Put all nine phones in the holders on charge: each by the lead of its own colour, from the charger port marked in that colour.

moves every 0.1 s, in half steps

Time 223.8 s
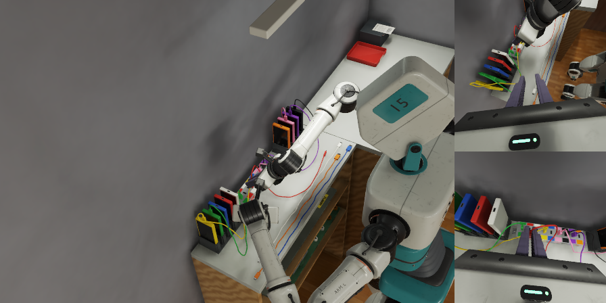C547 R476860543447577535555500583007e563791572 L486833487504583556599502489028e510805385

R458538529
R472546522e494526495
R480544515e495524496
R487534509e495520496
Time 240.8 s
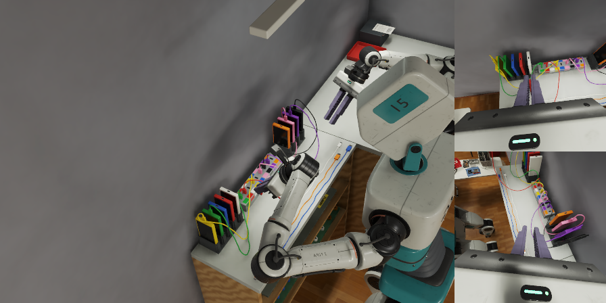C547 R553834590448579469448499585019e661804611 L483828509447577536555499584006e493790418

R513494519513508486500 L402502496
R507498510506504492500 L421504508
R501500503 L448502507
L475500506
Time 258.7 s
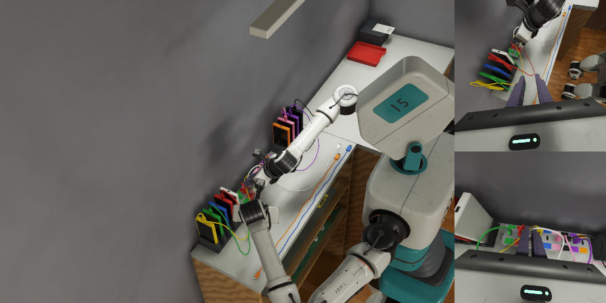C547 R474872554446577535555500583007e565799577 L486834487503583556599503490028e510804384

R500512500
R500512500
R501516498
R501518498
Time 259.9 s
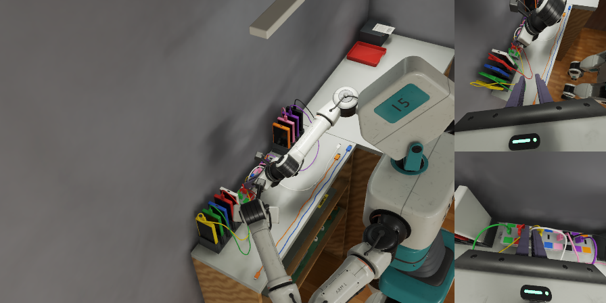C547 R474874554444575536555500583007e564801577 L486833487503583556599503490028e510804384

R497504501500500500500
R498504499497500496500
hold
hold
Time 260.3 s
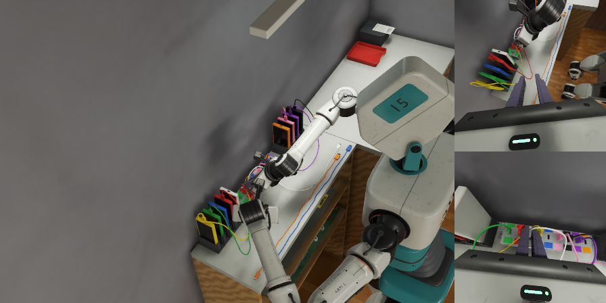C547 R474874554445576536555500583007e564801577 L486833487503583556599503490028e510805385

hold
hold
R500500500500500500500
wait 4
R500500500500500500510
R500500500500500500509
hold
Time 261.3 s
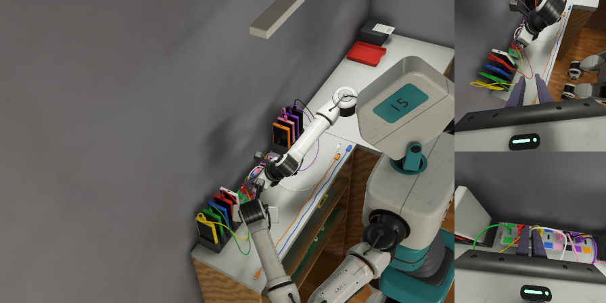C547 R474874554445575536555500583007e564801577 L486833487503583556599503490028e510804384

hold
hold
hold
hold
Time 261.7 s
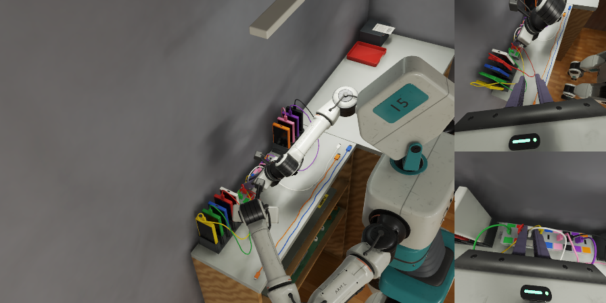C547 R474874554445575536555500583015e564801577 L486833487503583556599503490028e510804384

hold
hold
hold
hold
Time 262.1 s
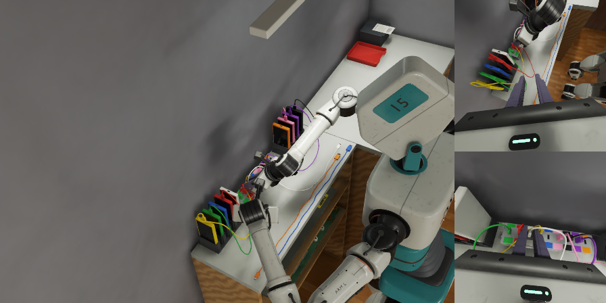C547 R474874554445575536555500583015e564801577 L486833487503583556599503490028e510804384

hold
hold
R517480488497498496500 L506500511502490501492
R538454476 L511498525502478501500
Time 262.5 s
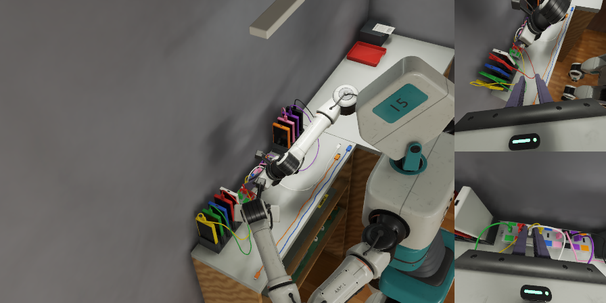C547 R476871552446577534554501584016e565799578 L487834489500583556600503495028e510804384

R554426464 L517494539504466502500
R565412460 L521494550504456500500
R573406461502498496500 L523496555504450500500
R582410472503494495504 L524494557506448501500
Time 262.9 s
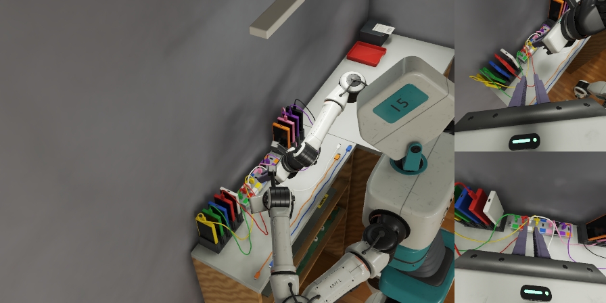C547 R491853543446577534553500585016e569788581 L491832499481581555596503528020e506803390

R592428501503480488500e554444545 L526494558506448501500
R603448530504468482500e582456576 L526494558506446501500
R606462552504460478500e600474588 L525494560506446501500
R606472562505456476500e614490591 L524492557506448501500
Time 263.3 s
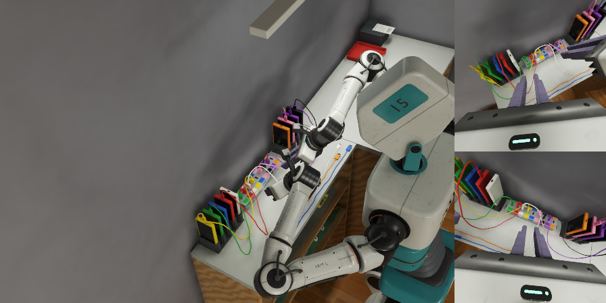C547 R513842550449583523530492595020e585779595 L497831512460578547578502563020e494798411

R601484571506454474500e623506586 L522494552506450501500
R596496582506454474500e628522575 L520494547506456501500
R590506591505454476500e630534563 L516496536504468500500e501462593
R586512595505454476500e626540547 L511498523502478501500e505466560
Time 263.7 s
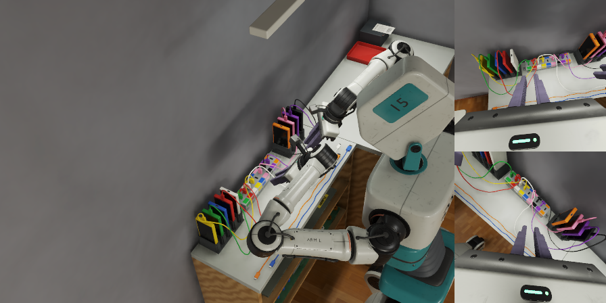C547 R531841565457589512499486599020e613783611 L501830520448577537558500581020e490790437

R582514598507454475500e615540532 L507498510e504480529
R582514598507454475500e600538518 L501500503500496500500
R581514597506454477500e591536509
R581516597506454477500e579526501
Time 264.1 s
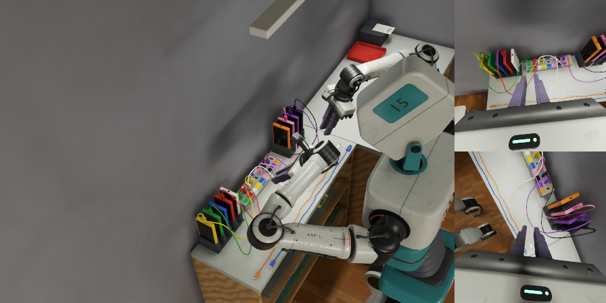C547 R549844586470595503462486592020e636791615 L501830522445576534554501584020e491787441

R581524597507454475500
R576534593507452475500
R564560581506452472500
R550588567508452473500
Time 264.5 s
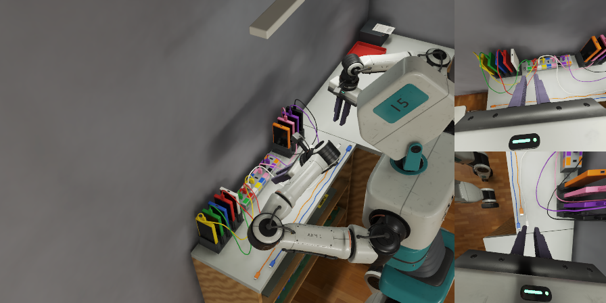C547 R567854607491600499428494569020e647797615 L501830522446576535554501584020e491788441

R535604554508456477500
R523604540506466483500
R515586520502480490500
R506562507
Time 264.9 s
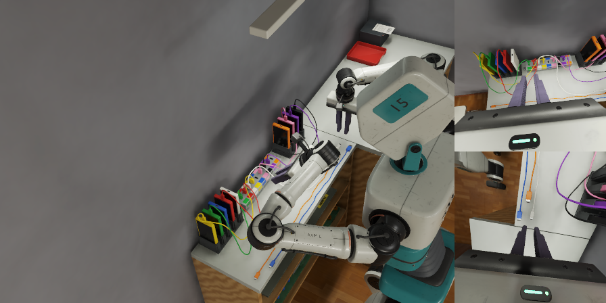C547 R572875614501600501414501552020e646802616 L501830522446577534554501584020e491788441

R499532502
R498510499502500501500
hold
hold
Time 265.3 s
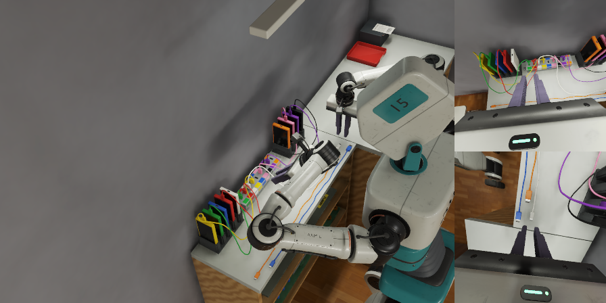C547 R571877614501600501414500551020e645803616 L501830522446576534554501584020e491788441

hold
R492516488500504500500
R486532478497506501500e486500502
R486538478497506501500
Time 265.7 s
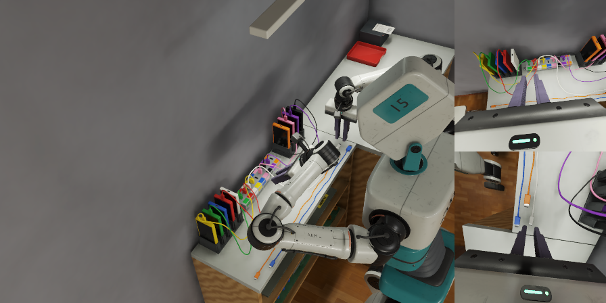C547 R569882611501600500416500554020e644804616 L501830522446577534554501584020e491788441

R492534485499506502500
R495532491
R499526497
R500516500
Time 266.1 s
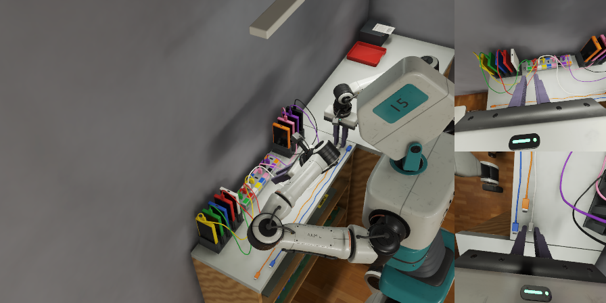C547 R569888609501600500417500556020e642805616 L501830522446577534554501584020e491788441

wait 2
R500498500500500500480
hold
R500500500
hold
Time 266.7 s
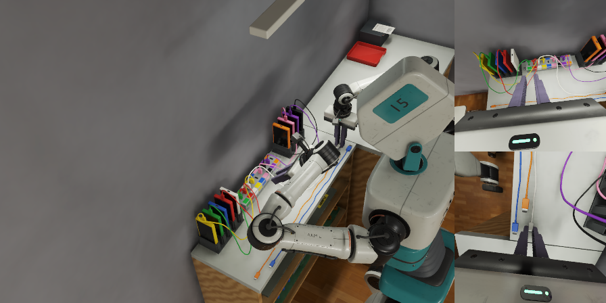C547 R569888609500600500417500556011e642805616 L501830522446576534554501584020e491788441

hold
hold
R500472500
R498440499496500503500
R493410497488500508500
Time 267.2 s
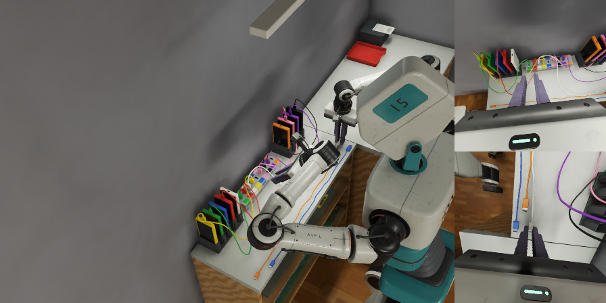C547 R568882609499600499417500556011e643804616 L501830522446577534554501584020e491788441

R488396492478500514500
R480394482467500520500
R470402469460500523500
R461430451457498526500e515492496
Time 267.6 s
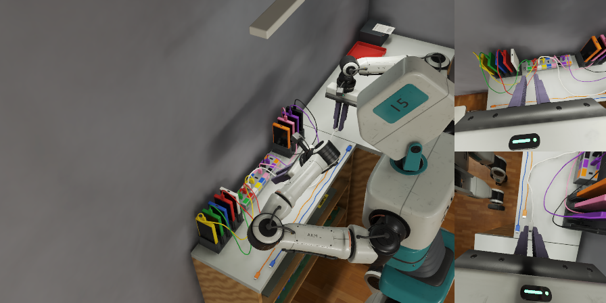C547 R564859606485596478417500556011e649802615 L501830522446576535554501584020e491788441

R454458437455498530500
R451474431454500532500
R451478426453500529500
R451478424453500529500
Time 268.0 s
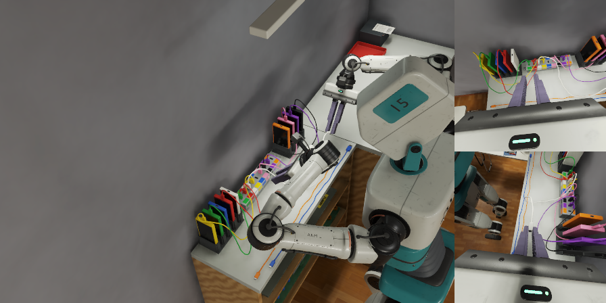C547 R554852591466578448416500555011e651803615 L501830522446576534554501584020e491788441

R449478425453500529500 L504500502500500500505
R451478426453502531500 L520498518e502484523
R451478426453502531500 L540496536501502498500e515462549
R452478427455500530500 L562494556e525450578
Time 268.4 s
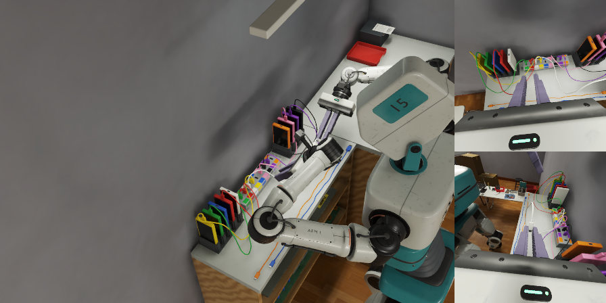C547 R543847575452546426416500555011e650808615 L506829526446577535555500584024e492784446

R452478427455500530500 L577492567e541440596
R454480432456500528500 L583492574e551446603
R460482439462500524500 L584492575e557460601
R470486455472502518500 L584492575e566456590
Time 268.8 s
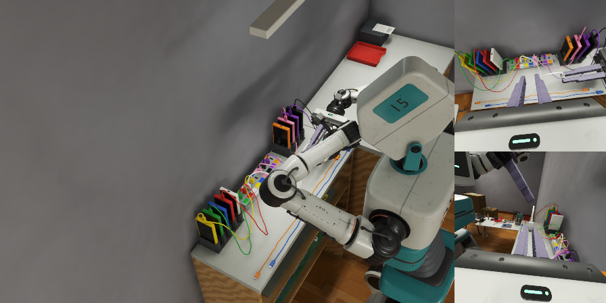C547 R534843562446515417416500554011e642817616 L521828539446577535554500584025e503773468

R480490471481502513500 L577496571e567464580
R492494485490500507500 L545512560
L505534546
L483540532
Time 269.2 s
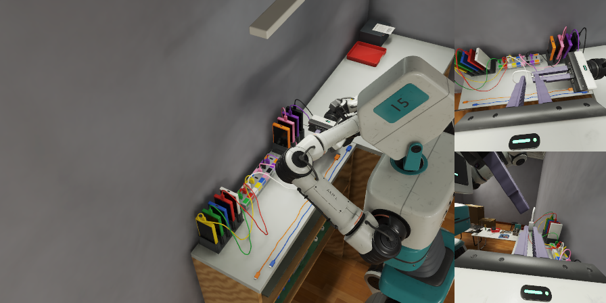C547 R530842556445500416416500555011e639821615 L533830554446577534554500584025e513770481

L479534521
L480528515
L482524511
L489514506
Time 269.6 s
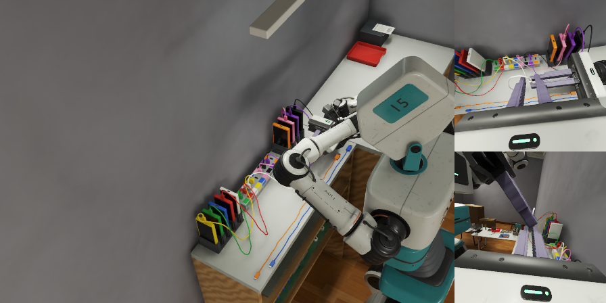C547 R530842556445501416416500555011e639821615 L529837558446577535555500584025e511774483

L497506501500502500475
hold
hold
hold
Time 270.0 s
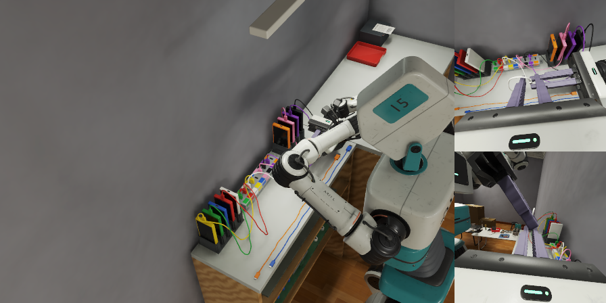C547 R530842556445501416416500555011e639821615 L529838558447577536555500583017e511774482

hold
hold
hold
L500500500500500500500
hold
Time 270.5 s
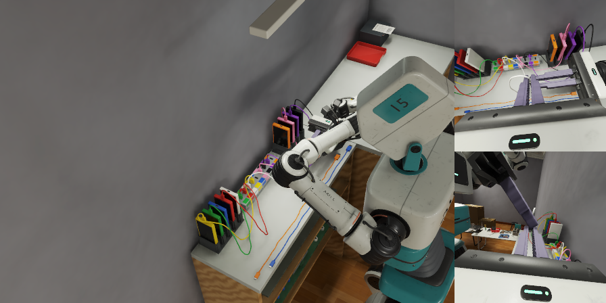C547 R530842556445500416416500555011e639821615 L528838558447577536555499583006e511774482

hold
R500500500500500500513
hold
hold
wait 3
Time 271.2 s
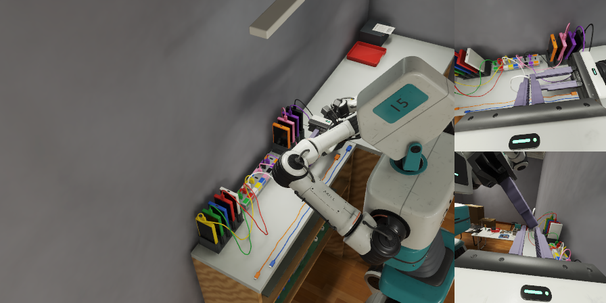C547 R530842556445500416416500555024e639821615 L528838558447577536555500583006e511774482

R509500513
R526500539
R538498560505504494500 L490496489
R542494566517510483500 L473492468
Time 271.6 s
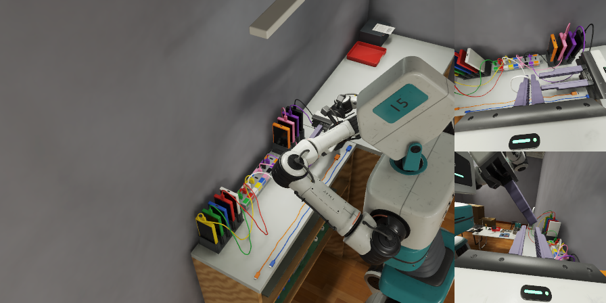C547 R535842564444502417417501556024e645819615 L528838557447577536555500583006e510774481

R541488559528516473500 L455488441
R536486550533520467500 L440486421
R534486546537522464500 L431484411
R532484546537522462500 L428482409e460498382
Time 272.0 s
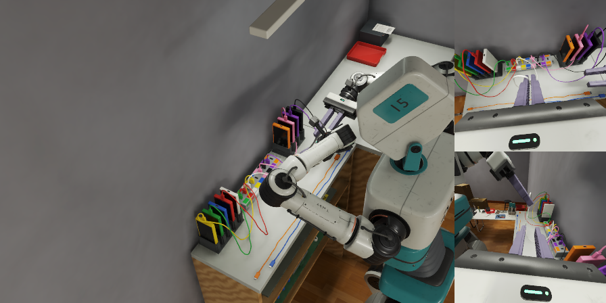C547 R543839575437534430427505568024e660809612 L515834542447577536556499583006e500774463

R532484546537524462500 L428482409e470502376
R532486546537524462500 L430482408e478512373
R532488546537524462500 L423484414e486524374
R528488544534522465500 L414488425e496530381
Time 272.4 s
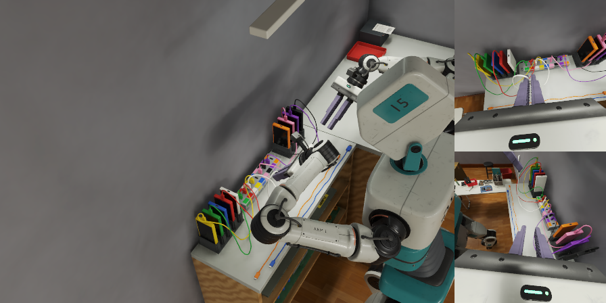C547 R550836584440564452439503579024e663805610 L502831524447577536556499583006e495777435

R523490540529518471500 L404494451
R518492528521514479500 L398498483
R510496516513508486500 L408502503
L431504510
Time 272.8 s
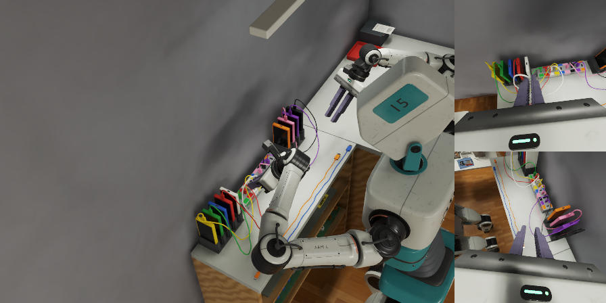C547 R555833591450583474450497587024e659802612 L479830517447577535555500583006e494784421

L459502507
R500500500 L483500503
hold
hold
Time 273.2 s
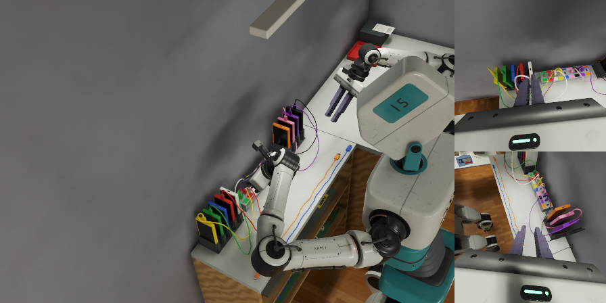C547 R555833592451583474450497587024e659802612 L473830518447577536555500583006e494785420

hold
hold
hold
hold
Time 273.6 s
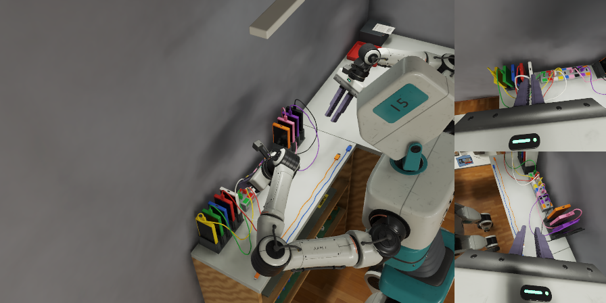C547 R555833592451583474450497587024e659802612 L473830518447577535555500583006e494785420

hold
L476504518
L453510535e494502528
L445526538e492506532
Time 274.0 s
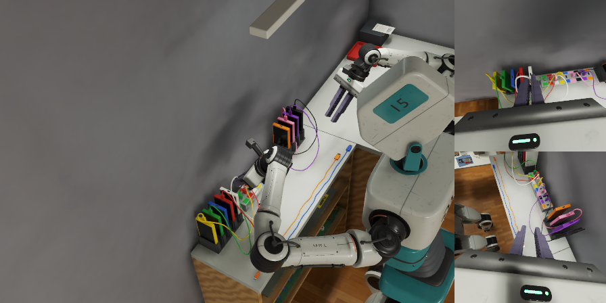C547 R555833592451583474450497587024e659802612 L467832522447577535555500583006e493785423

L451538534
L462546524
L473548516
L482540511
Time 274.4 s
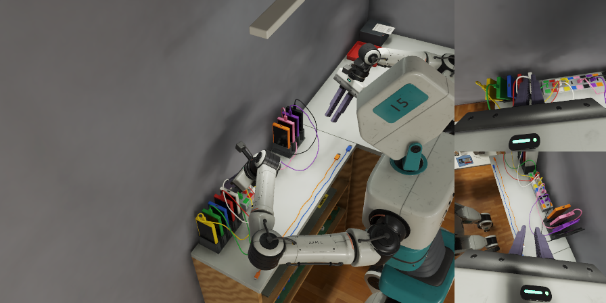C547 R555833592451583474450497587024e659802612 L459842527447577535555500583006e491789428

L488526508
L492512503
L497504501
hold
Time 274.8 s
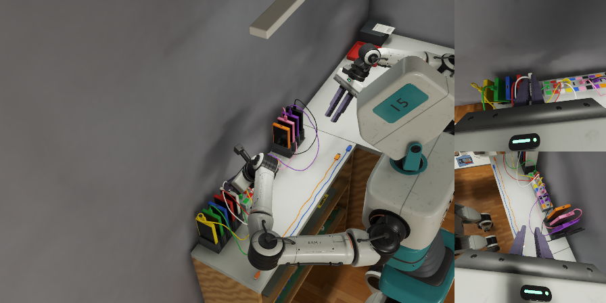C547 R555833592451583474450497587024e659802612 L458844528447577536555500583006e491791429

L500500500
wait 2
L500502500
L500506500
L500510500
L501514498
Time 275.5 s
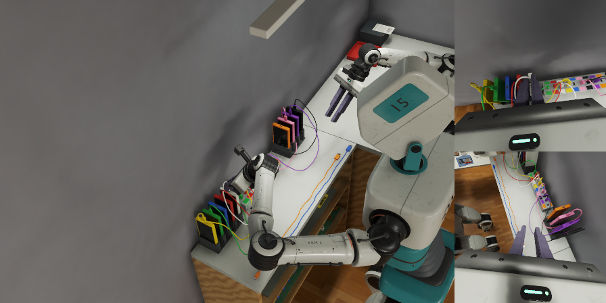C547 R555833592451583474450497587024e659802612 L458845528446576536555500583006e491792429

L501518498
L502520496
L502524496
L504528497
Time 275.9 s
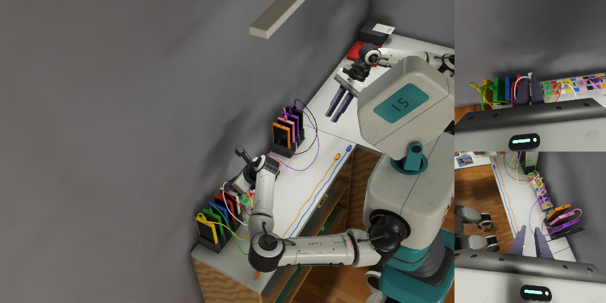C547 R555833591451583474450497587024e659802612 L458845528445575537555500583006e490792428

L504532497
L504536495
L504540495
L504542495
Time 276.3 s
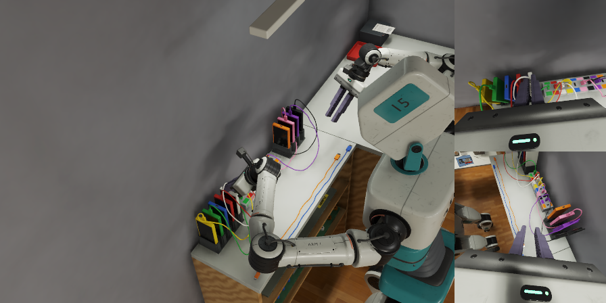C547 R555833591451583474450497587024e659802612 L458846528444574537555500583006e490793428

L504542495
R497500501 L507546494
L507550494
L496504500499500497500
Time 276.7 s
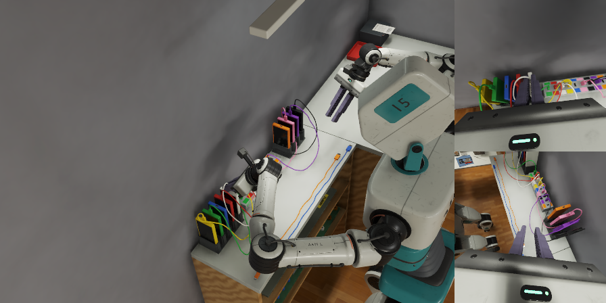C547 R555833591451583474450497587024e659802612 L458846528443573538555500583006e490794428

L496504500499500497500
R497502501
hold
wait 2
L499504502500500500510
